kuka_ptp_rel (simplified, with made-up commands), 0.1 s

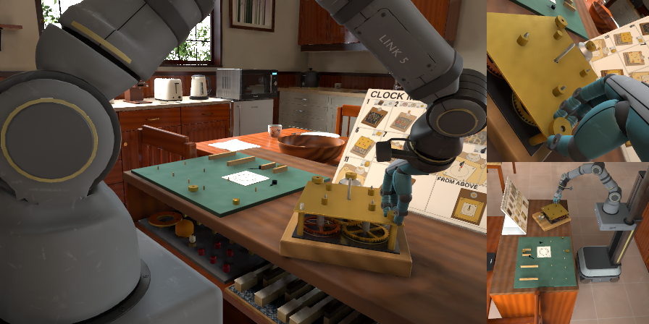R joints 17 36 -13 95 58 53 -109, 514 -115 97, 0 1 -100, 72 69 0, 15, tips 12 23 104, 20 51 105, 5 52 104. Torso joints 594. Base. Camera -28 -344 323, 65 71 -26, 74 -67 1

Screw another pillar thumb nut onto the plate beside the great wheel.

GRIP(0.8)
